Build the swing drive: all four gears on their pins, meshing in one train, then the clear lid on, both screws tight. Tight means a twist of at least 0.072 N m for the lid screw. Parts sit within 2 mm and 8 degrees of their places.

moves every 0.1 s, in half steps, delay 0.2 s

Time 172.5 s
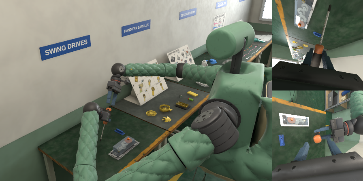C527 R458682571480578441469438428060e580661658 L452703560524572565407499536030e456696402

R501496498 L418546506472514523500
L412550506468516526500
L408550505466518525500
R503496497 L409548503464518525500
L407548502464518525500
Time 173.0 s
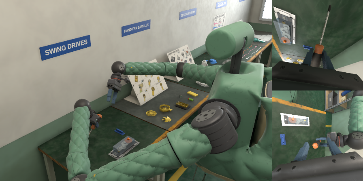C527 R458680573480578441469438428060e581660659 L431716562516589542413492549030e449688414

L406548504463520522500
L411548503465520518500
L415548503465518518500e494460603
L430554503473514515500
L457556500483510510500
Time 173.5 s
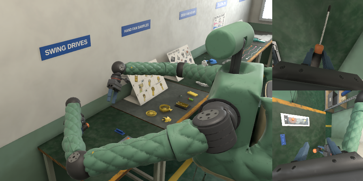C527 R458680573480578441469438428060e581660659 L405731564503600508426497567030e444676435

L479554498
L495542496
L501528496499500502500
hold
hold
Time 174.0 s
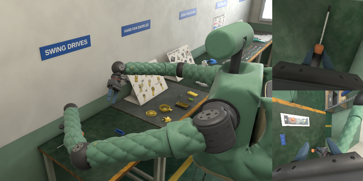C527 R458680573480578441469438428060e581660659 L397746564497600497430500572030e445675448

L501498498
hold
L501504496
L501518496
L501526498
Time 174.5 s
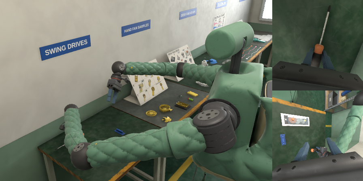C527 R458680573480578441469438428060e581660659 L397747564496600497430500572030e446676448

L501524498
L503514499
hold
L501498498
hold
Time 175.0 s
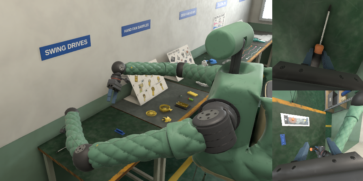C527 R458680573480578441469438428060e581660659 L397753564497600496430500572030e447679449

hold
L501498498500500500525
hold
hold
hold
L501488496
